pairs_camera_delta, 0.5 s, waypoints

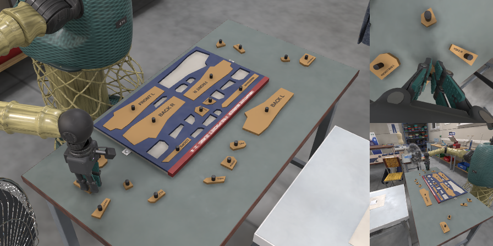R -267 171 1214, 0 71 70, -24 68 -69, 11. Base. Camera 996, -1 -71 -71

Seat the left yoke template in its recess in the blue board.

position x=+9 y=-32 z=-21 rotation rx=-0.4 ry=+2.6 rz=+2.3 grip=-10 | base forward=+0 left=+0 turn_left=+0.0
